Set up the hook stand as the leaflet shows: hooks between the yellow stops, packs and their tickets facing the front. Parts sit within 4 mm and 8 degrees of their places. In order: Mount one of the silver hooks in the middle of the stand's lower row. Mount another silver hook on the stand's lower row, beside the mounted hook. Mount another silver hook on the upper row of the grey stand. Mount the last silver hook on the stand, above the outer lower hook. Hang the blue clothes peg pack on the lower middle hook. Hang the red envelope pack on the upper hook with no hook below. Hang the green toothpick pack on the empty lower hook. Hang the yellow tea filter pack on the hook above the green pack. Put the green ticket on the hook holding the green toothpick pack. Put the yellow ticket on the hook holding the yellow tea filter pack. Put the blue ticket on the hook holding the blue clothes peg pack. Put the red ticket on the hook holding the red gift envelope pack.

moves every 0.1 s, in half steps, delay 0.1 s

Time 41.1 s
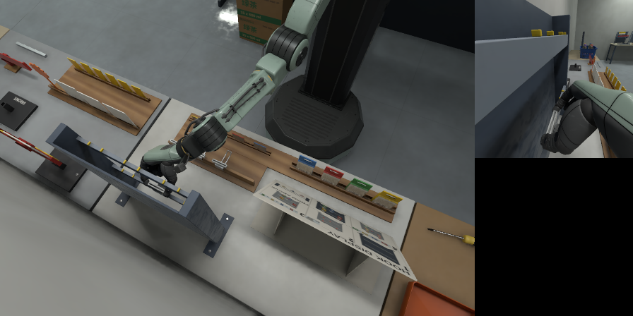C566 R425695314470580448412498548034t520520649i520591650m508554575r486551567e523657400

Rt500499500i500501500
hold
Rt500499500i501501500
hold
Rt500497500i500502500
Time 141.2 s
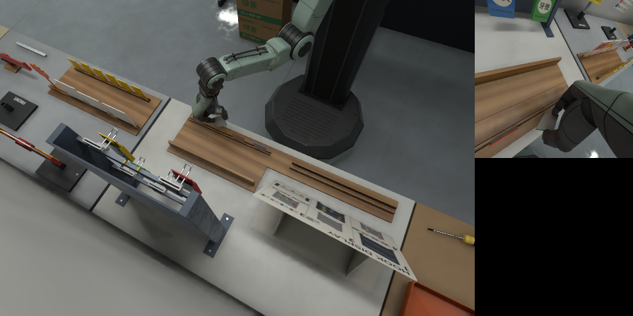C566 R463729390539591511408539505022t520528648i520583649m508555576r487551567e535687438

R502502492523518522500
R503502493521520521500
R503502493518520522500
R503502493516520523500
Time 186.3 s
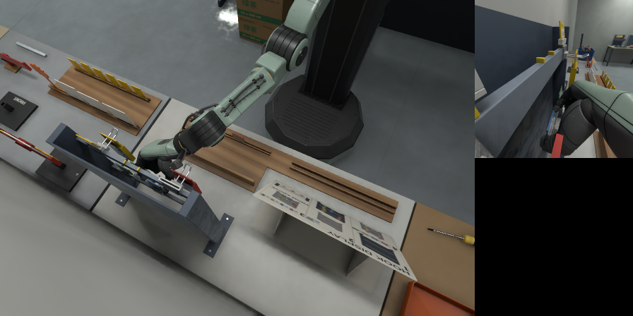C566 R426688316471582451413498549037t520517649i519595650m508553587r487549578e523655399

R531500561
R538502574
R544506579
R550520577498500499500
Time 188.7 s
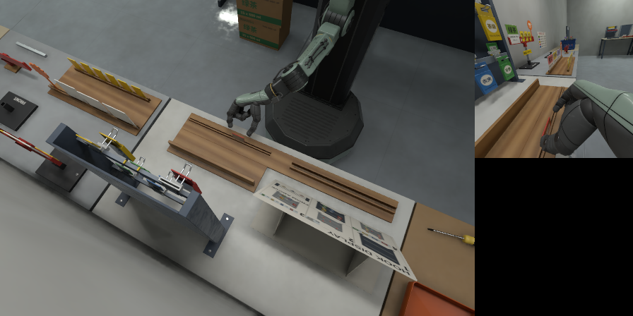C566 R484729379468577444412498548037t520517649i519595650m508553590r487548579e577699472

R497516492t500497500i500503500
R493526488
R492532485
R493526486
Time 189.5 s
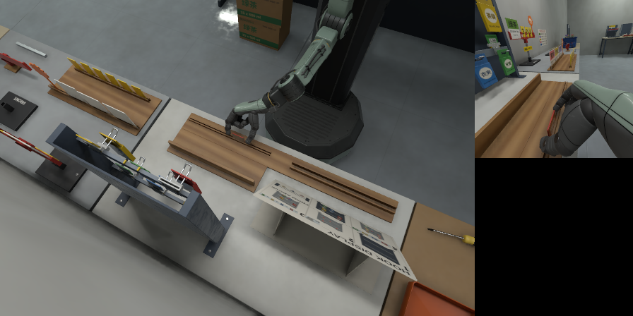C566 R482737376468577444412498548041t520515649i519597650m508553590r487548579e575699469

hold
Rt500504500i500496500
Rt500506500i500495500
Ri500495500
Rt500504500i500495500
Rt500504500i500494500
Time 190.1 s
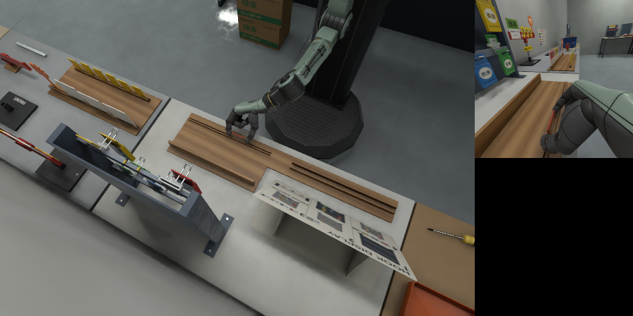C566 R482737376468577444412498548034t520520649i519593650m508553590r487548579e575699469

Ri500494500
Rt500503500i500494500
Rt500501500i500497500
Rt501507499i501493499m500500497r500500498
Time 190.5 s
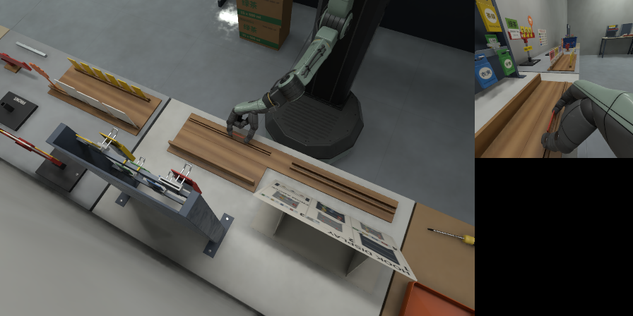C566 R482736376468577444412498548030t519521649i519588650m508553590r487548579e575699469

Rt501512498i502489497m500499496r500500496
R500496500t501513498i502488497
R500492500t501514498i502486498m500500496r500500496
R500486500i501487498m500500496r500500497
R500482500m500500496r500500497
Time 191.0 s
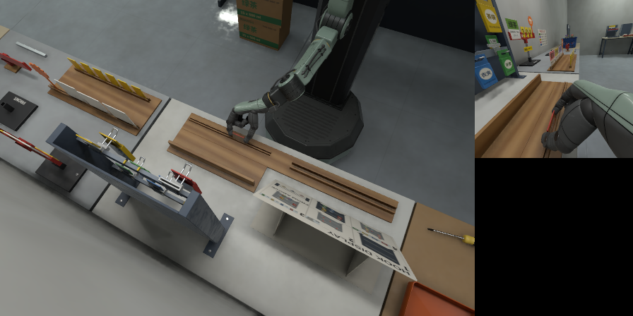C566 R482736376468577444412498548027t520523649i520587650m508552585r487548575e575699469

R500476500m500500496r500501497
R500472500
R498462495m500500496r500501497
R496452489
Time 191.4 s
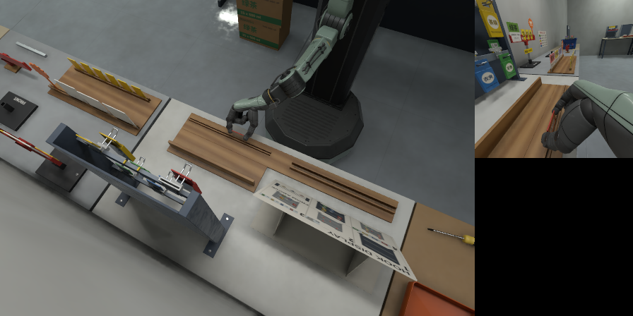C566 R482731376468577444412498548027t520523649i519586650m508552580r487549571e575699468

R492438479497500501500m500501497r500501497
R486426464495500502500
R482420454495500502500
R482416449496500505500m500501499r499502499
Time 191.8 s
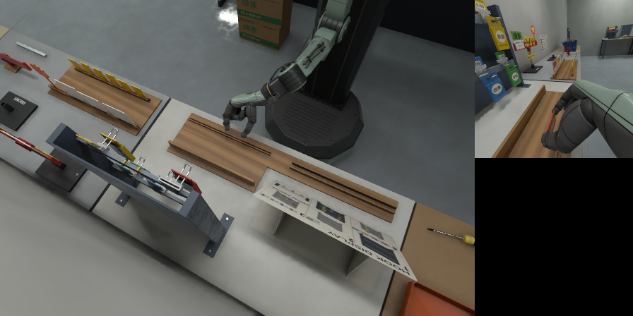C566 R480717371467575443413499548028t520523649i519586650m508553577r487550568e571699463

R482416449496500505500
R481416451495500502500
R483416452495498502500
R483416452494500504500
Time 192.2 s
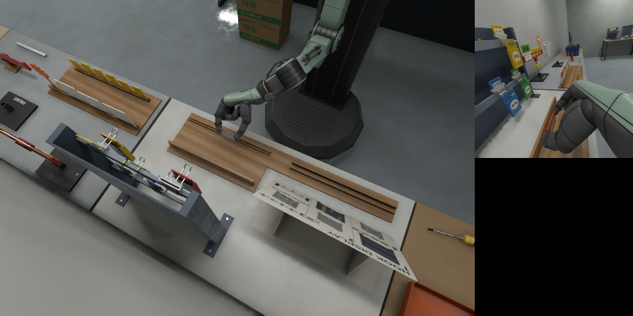C566 R476699360465572440413498549028t520523649i519586650m508554576r486552567e564697450

R481416451494500504500
R482416449495500502500
R482418449495500502500
R481416451494500504500
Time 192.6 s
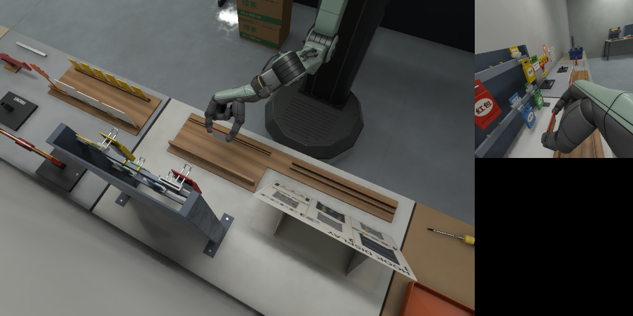C566 R472680349464569437413499548028t520523649i519586650m508554576r486552567e556692435

R483416452494500504500
R483416452494500504500
R481416451495500502500
R480418448495500502500
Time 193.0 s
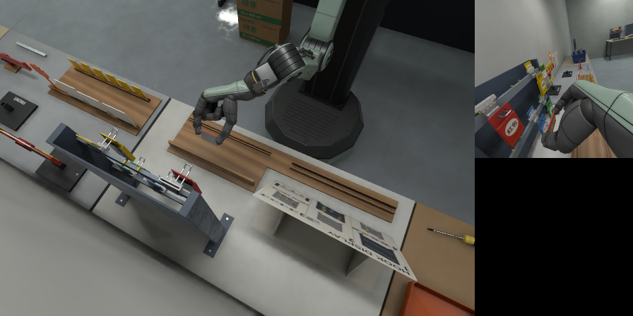C566 R468661338462565434413499549028t520523649i519586650m508554576r486552567e548685420

R480424444495500502500
R477430436496500503500
R473440432496500503500
R472456433
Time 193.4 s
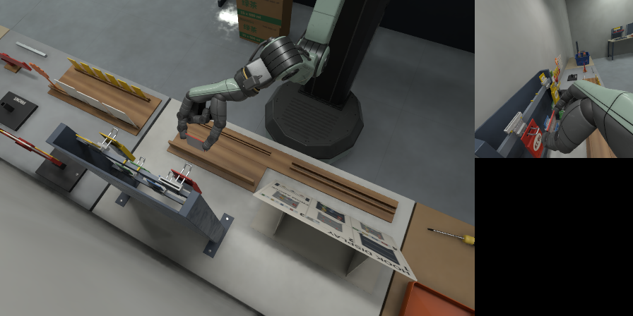C566 R462643323461563432413499549028t520523649i519586650m508554576r486552567e540669402

R476472444
R482484463
R492492480
hold
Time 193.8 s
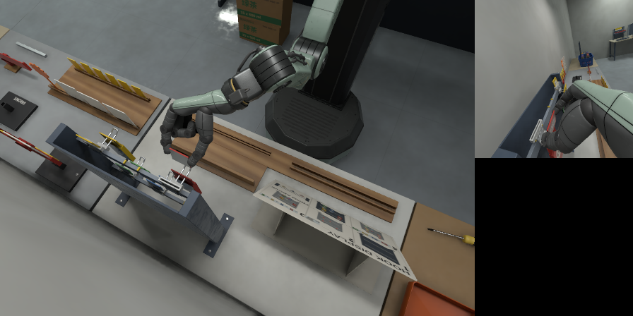C566 R458637313461562432413499549028t520523649i519586650m508554576r486552567e538663397

hold
R500502500
hold
R495502491496500503500
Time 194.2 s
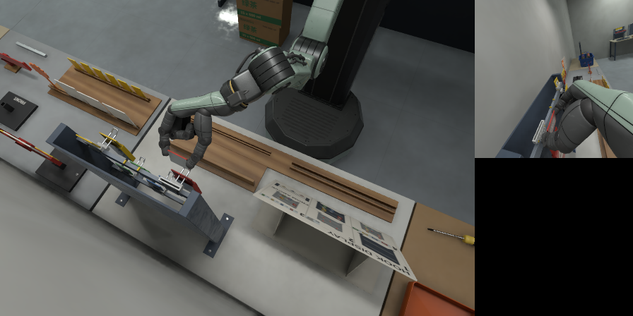C566 R458637312461562432413499549028t520523649i519586650m508554576r486552567e537662396

R489504477488500506500
R483508465488500506500
R479508461494500504500
R482506467
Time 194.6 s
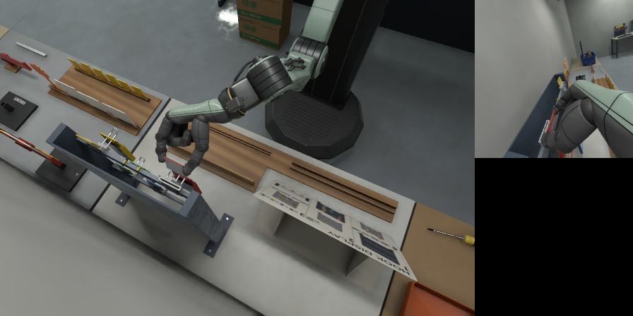C566 R455638308459557429413499549028t520523649i519586650m508554576r486552567e537662396

R490504480
R495502491
R499504497
hold
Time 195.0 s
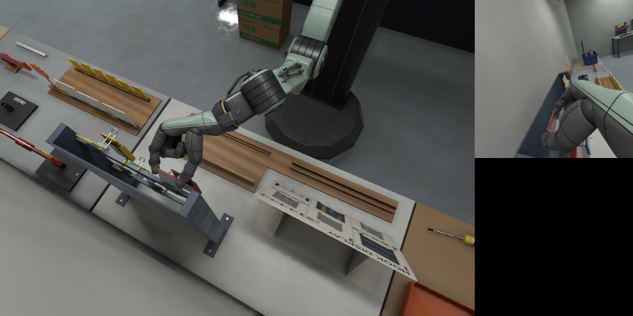C566 R452639302459556428413499549028t520523649i519586650m508554576r486552567e536659394

R501504503
hold
R501502503
R501500503503500499500
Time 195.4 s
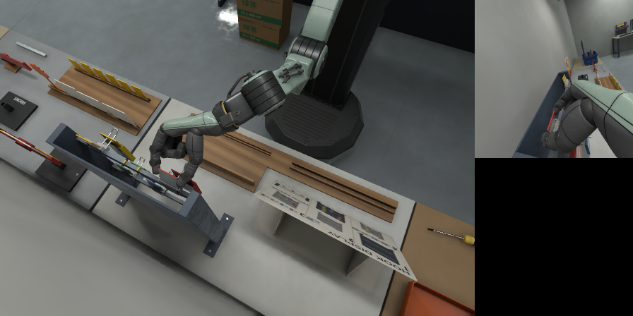C566 R453640303459556428413499549028t520523649i519586650m508554576r486552567e537660395

R500500500505500498500
R498498495510500494500
R497498492516500490500t500514498
R498496495515500492500
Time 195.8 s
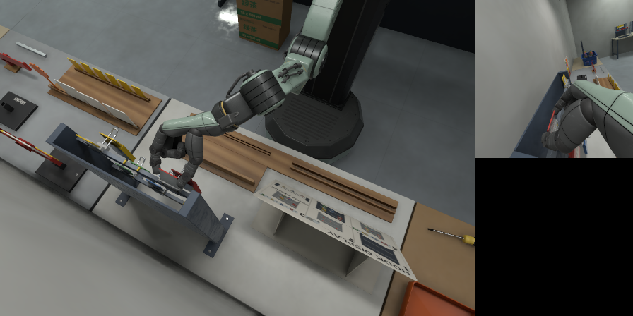C566 R452640303460560430413499549028t520523649i519587650m508554576r486552567e536658393

hold
R500500500
hold
hold
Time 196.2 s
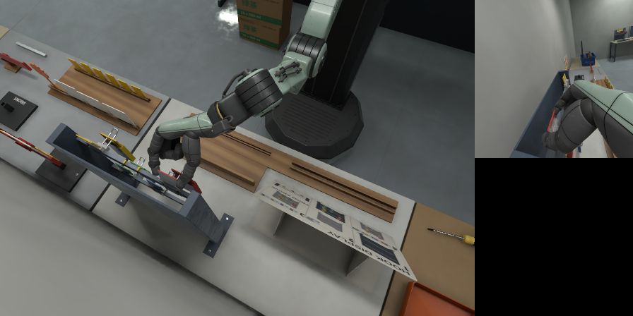C566 R452640302463566434413499549028t519523649i519587650m508554576r486552567e534654391

R498500495512500494500
R495500491522500491500
R494498488527500486500
R495500491527500486500
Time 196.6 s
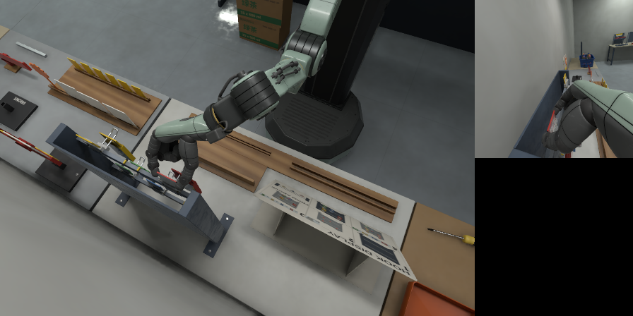C566 R452640301466574442413498549028t519523649i519587650m508554576r486552567e533649388

R497498496518500491500
hold
hold
R500500500
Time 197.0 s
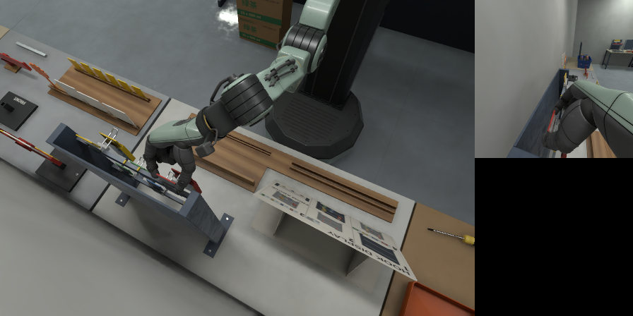C566 R451641301471582450413498549028t519523649i519587650m508554576r486552567e531640384

Rt501510498i502490498
Rt500503500i500497500
Rt500499500i500501500
hold
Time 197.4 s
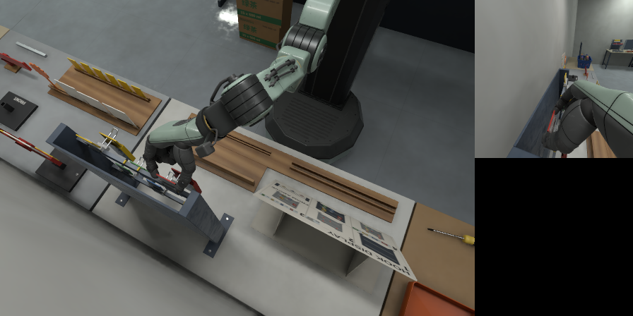C566 R451641301471581450413498549029t519522649i519587650m508554576r486552567e531640384

Rt500499500i500501500
Rt500499500
Rt500497500i500503500
Rt500494500i500508500m500499504r500498503
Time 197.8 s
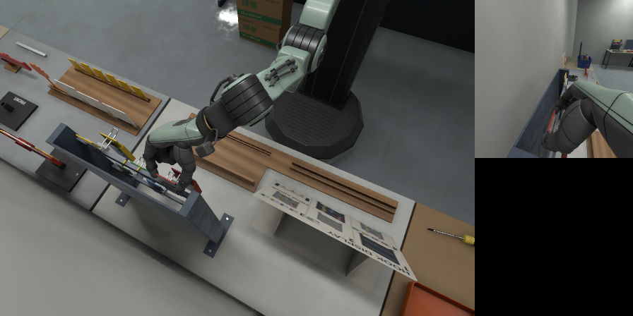C566 R451641301471581450413498549032t519521649i519589650m508554576r486552567e531640384

Rt500492500i500510500m500499507r501497507
Rt500490500i500511500m500500507r501497508
Rt500490500i500510500m500500507r501498508
Rt500492500i500508500m500500506r500499506
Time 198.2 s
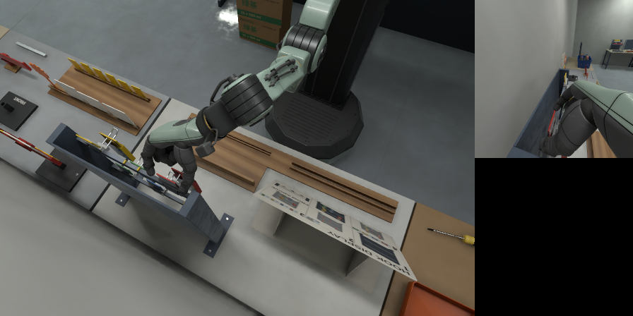C566 R451641301471581450413498549047t519511649i519601650m508553583r487549575e531640384

Rt501496500m499499505
Rm499500503
Rm500500502
R505498509
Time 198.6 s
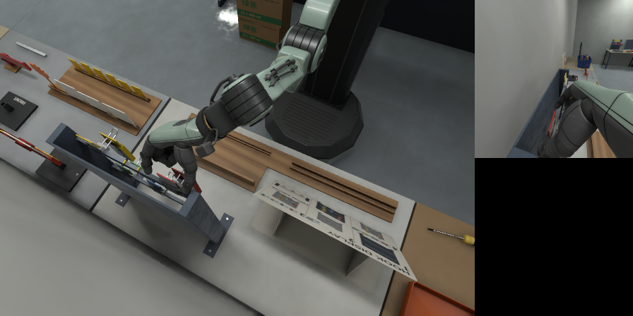C566 R451641301471581450413498549055t520506649i519607650m508553589r487548579e531640384

R512494521
R520490541
R531486557
R539492567497500501500
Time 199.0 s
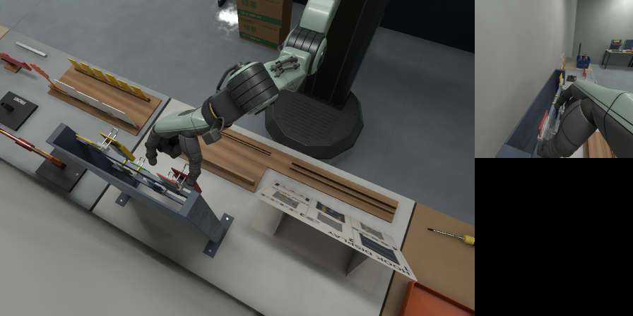C566 R455639307470581450413498549055t520505649i519607650m508553589r487548579e532644386

R547500573496500503500
R554516572495500502500
R561530567492500503500
R563544559490500506500
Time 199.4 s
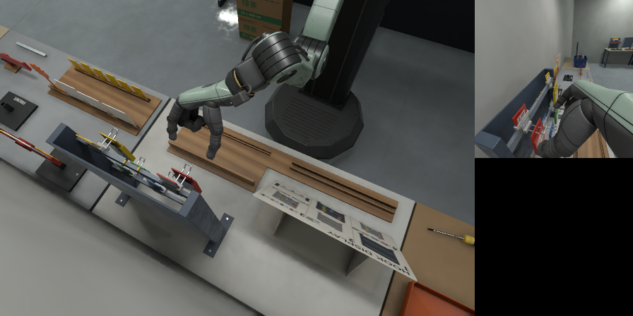C566 R466640322469578446413499548055t520505649i519607650m508553589r487548579e537659393

R561552553488500506500
R558552545488500506500
R550548539491500505500
R535534528494500504500
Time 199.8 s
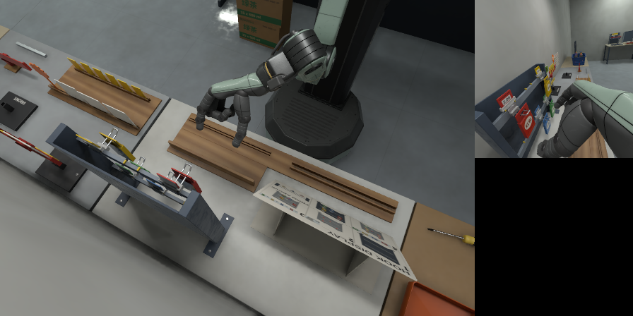C566 R479650333465572440413498548055t520505649i519607650m508553589r487548579e548676407

R523522517495500502500
R510512507
hold
hold
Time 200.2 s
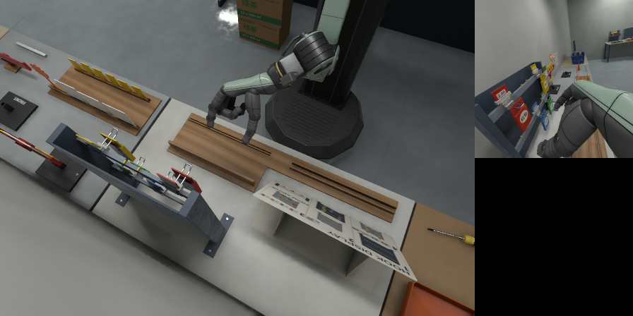C566 R483654336464569437413499548055t520505649i519607650m508553589r487548579e553682414

hold
hold
hold
hold
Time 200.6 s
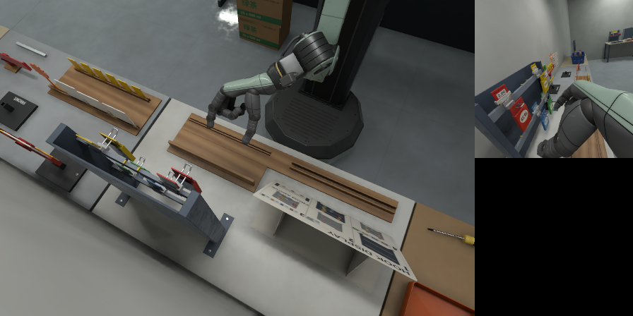C566 R483654336464569437413499548055t520505649i519607650m508553590r487548579e553682414

hold
hold
hold
hold
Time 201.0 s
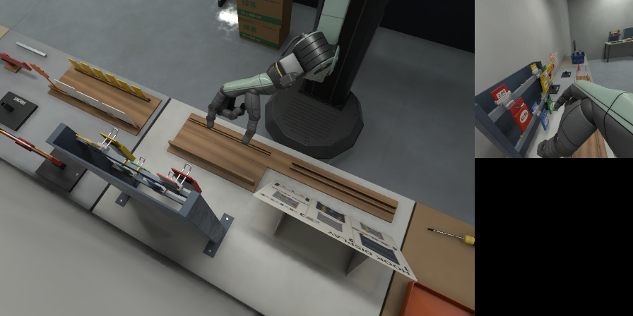C566 R483654336464569437413499548055t520505649i519607650m508553590r487548579e553682414

done
